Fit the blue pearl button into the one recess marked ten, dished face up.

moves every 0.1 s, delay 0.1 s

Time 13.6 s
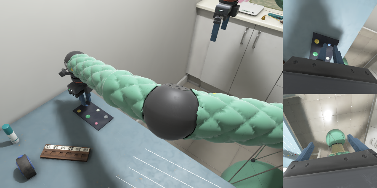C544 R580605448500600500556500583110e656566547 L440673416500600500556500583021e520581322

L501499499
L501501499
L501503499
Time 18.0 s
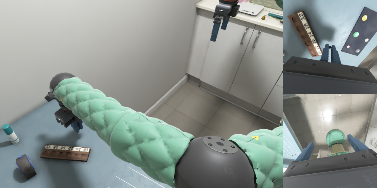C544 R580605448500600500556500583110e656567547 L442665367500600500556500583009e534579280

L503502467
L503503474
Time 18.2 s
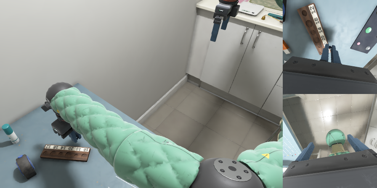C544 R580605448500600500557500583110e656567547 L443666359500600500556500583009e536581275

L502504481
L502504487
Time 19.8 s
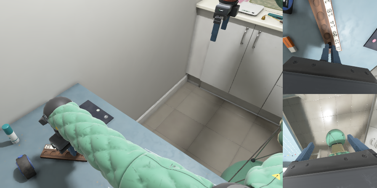C544 R580605448500600500557500583110e656567547 L443671351500600500556500583009e537584271

L501508500
L501506500
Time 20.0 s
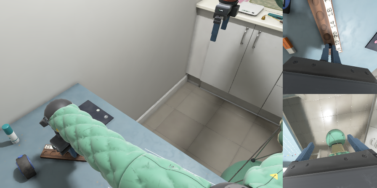C544 R580605448500600500557500583110e656567547 L443673351500600500556500583009e537585271

L501503500
L502501500
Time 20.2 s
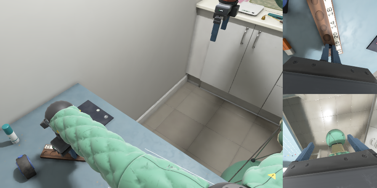C544 R580605448500600500556500583110e656567547 L443675351500600500556500583009e537585271

L502500500
hold
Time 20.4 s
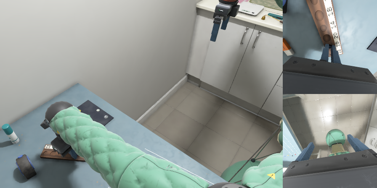C544 R580605448500600500556500583110e656567547 L443675351500600500556500583009e537585271

hold
L502498500500500500508
hold
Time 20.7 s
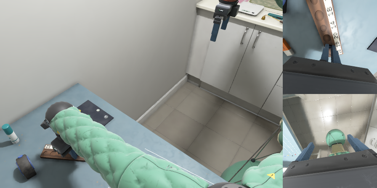C544 R580605448500600500556500583110e656567547 L443675351500600500556500583009e537585271

hold
hold
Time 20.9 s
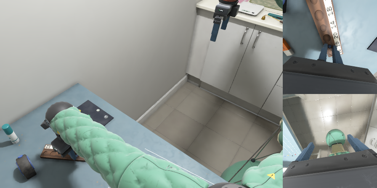C544 R580605448500600500557500583110e656567547 L443675351500600500556500583017e537585271

L501497500
L501492500
L502484500
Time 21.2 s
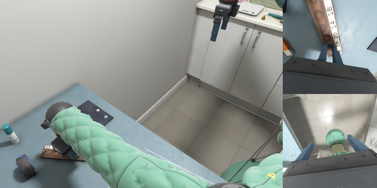C544 R580605448500600500557500583110e656567547 L443675351500600500556500583017e537585271

L502471500
L501461500
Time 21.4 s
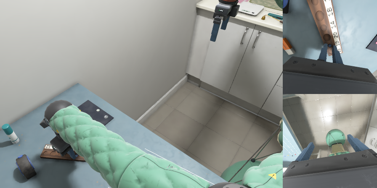C544 R580605448500600500556500583110e656567547 L443671351500600500556500583017e538584270

L501460501
L502467501
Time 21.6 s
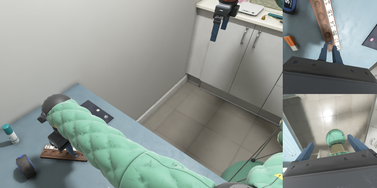C544 R580605448500600500557500583110e656567547 L443663351500600500556500583017e539581270

L502480500
hold
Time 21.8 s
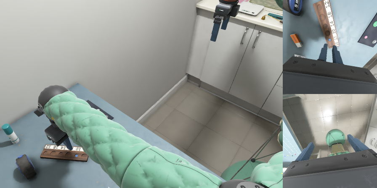C544 R580605449500600500557500583110e656567547 L443657351500600500556500583017e539580270

hold
hold
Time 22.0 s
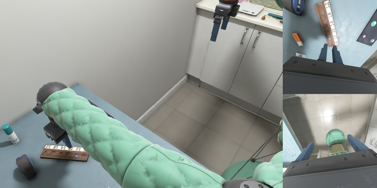C544 R580605448500600500556500583110e656567547 L443656351500600500556500583017e539580270

hold
hold
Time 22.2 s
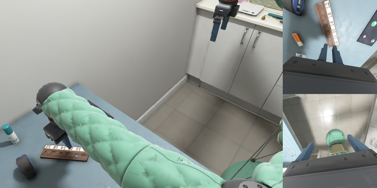C544 R580605448500600500556500583110e656567547 L443657351500600500556500583017e539580270

hold
hold
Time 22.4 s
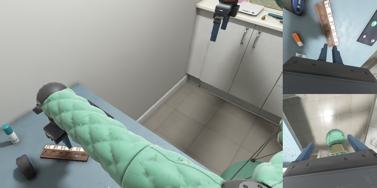C544 R580605448500600500556500583110e656567547 L443656351500600500556500583017e539579270

hold
hold
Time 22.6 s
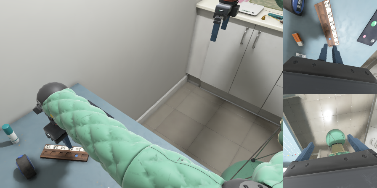C544 R580605448500600500556500583110e656567547 L443656351500600500556500583017e539580270

hold
hold
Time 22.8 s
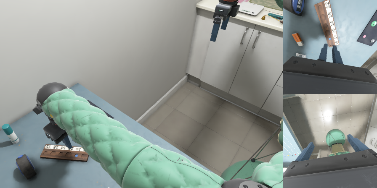C544 R580605448500600500556500583110e656567547 L443657351500600500556500583017e539580270

done
